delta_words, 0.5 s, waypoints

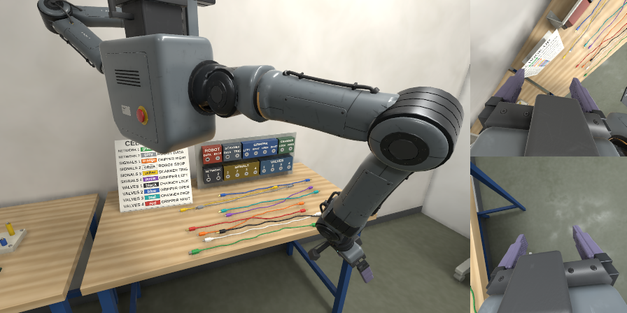R 360 580 556, 50 85 17, 32 0 -95, 94. L -361 107 1173, 8 99 7, 74 -2 -67, 94. Base. Camera 714, 0 38 93, 100 0 0

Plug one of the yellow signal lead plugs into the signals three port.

R left 1 near 1 L near 1 tipaway 0 B528523573
